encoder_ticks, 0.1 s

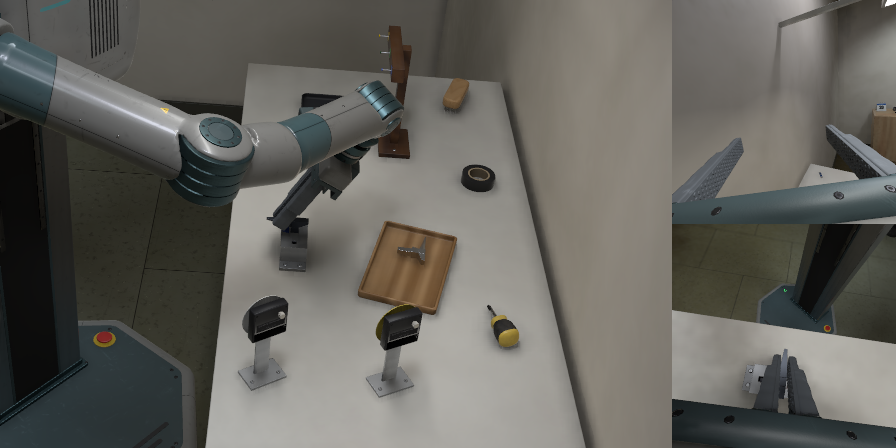R joints 73 -20 -97 68 -81 101 -129, 384 192 62, -40 -30 -87, -62 79 1, 11. L joints 28 64 48 133 -87 82 21, 440 443 621, 92 -38 -7, -38 -93 3, 128. Torso joints 739. Camera 1272 -973 1204, -44 65 -62, 79 61 9
2884,1826,942,2818,1132,3200,585,11,2368,2780,2595,3562,1054,2983,2283,128,739

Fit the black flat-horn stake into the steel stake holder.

2881,1827,941,2818,1130,3197,584,0,2367,2779,2594,3562,1054,2983,2283,128,739
